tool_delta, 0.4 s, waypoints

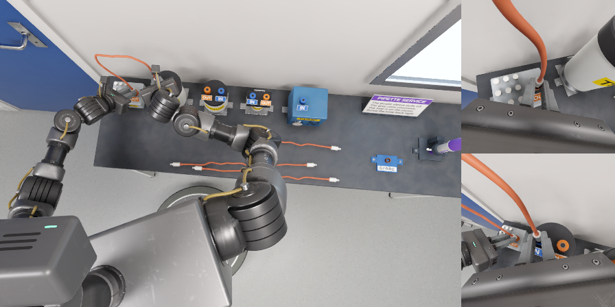R -251 977 414, -28 70 66, 92 0 39, 13. L -380 1096 424, 38 71 59, 84 -1 -54, 13. Base. Camera 1186, 0 99 17, 100 0 0

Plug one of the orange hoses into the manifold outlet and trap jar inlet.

R502500498500500500517 L502501498500501500517 B500500500
